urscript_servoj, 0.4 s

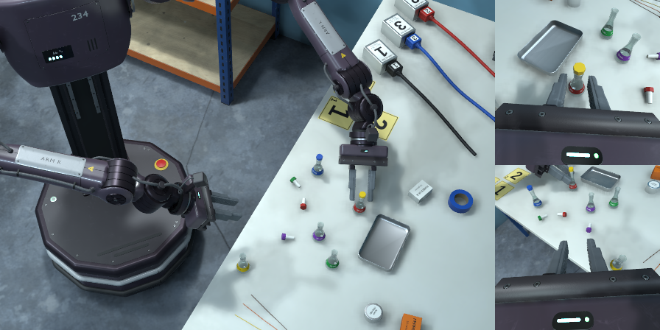R joints 86 8 -103 74 -22 11 81, 552 226 125, 14 80 -58, 99 -17 0, 28. L joints 43 80 -69 69 -13 30 69, 585 535 43, 75 -34 -57, -42 -91 0, 31. Torso joints 688. Camera 1343 -44 1527, -52 20 -83, 37 93 -1
servoj([1.4931, 0.1385, -1.7920, 1.2964, -0.3829, 0.1839, 1.4193]) # right
rq_move(189) # right
servoj([0.7523, 1.3915, -1.2087, 1.2089, -0.2284, 0.5270, 1.1979]) # left
rq_move(184) # left
set_torso([0.688])

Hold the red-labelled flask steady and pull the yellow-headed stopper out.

servoj([0.7526, 1.3912, -1.2084, 1.2100, -0.2298, 0.5258, 1.1985]) # left
rq_move(255) # left
